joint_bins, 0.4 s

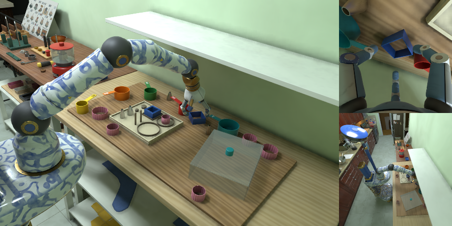R joints 30 48 20 71 -10 39 -100, 709 -178 933, 42 2 -91, 5 100 4, 87, tips 0 -52 147, 44 26 147, -44 26 147. Torso joints 517. Base. Camera -218 -804 1585, 65 55 -52, 68 -73 6

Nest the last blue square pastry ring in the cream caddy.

112 173 122 43 125 211 125 157 128 128 128 128 128 128 128 128 128 128 128 128 128
